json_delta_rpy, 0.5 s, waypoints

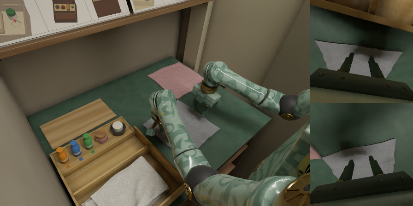R 468 -169 849, 4 14 -99, -100 1 -4, 45. L 476 17 832, 1 -21 -98, 100 -2 1, 45. Base. Camera 135 416 1495, 53 -50 -69, -66 -75 4

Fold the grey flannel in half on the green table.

{"right": {"position": {"x": 1.1, "y": -1.5, "z": -21.6}, "rotation": {"roll": 2.2, "pitch": 3.2, "yaw": -0.4}}, "left": {"position": {"x": -0.2, "y": 1.2, "z": 0.7}, "rotation": {"roll": 0.0, "pitch": 0.4, "yaw": 0.0}}, "base": {"forward": -0.1, "left": 0.0, "turn_left": 0.0}}
